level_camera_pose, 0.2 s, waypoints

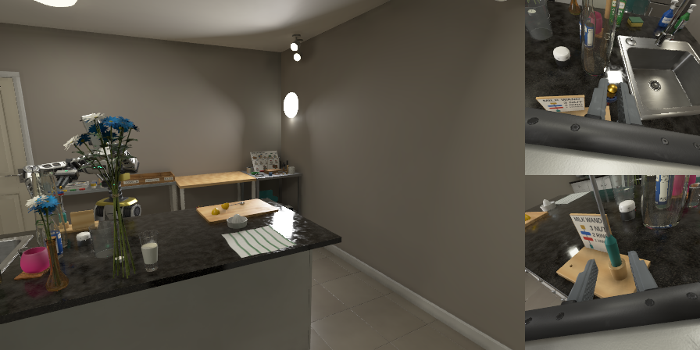R -1212 513 1588, 85 24 -46, -47 0 -88, 45. L -1169 342 1579, 16 48 -86, -98 0 -18, 15. Base. Camera 608, 0 18 98, 100 1 0
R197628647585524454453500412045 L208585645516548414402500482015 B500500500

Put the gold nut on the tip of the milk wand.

L208586643516547413402500482009
